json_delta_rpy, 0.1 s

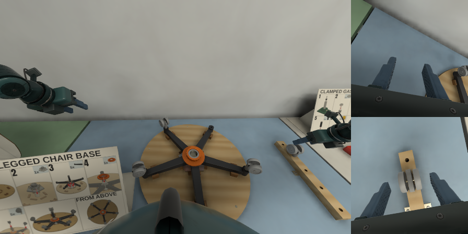R 446 -636 129, 41 -2 -91, -1 -100 1, 72. L 512 379 307, 61 0 -79, 19 -97 15, 48. Base. Camera 114 -3 582, 77 -3 -64, -4 -100 0

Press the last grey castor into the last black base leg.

{}
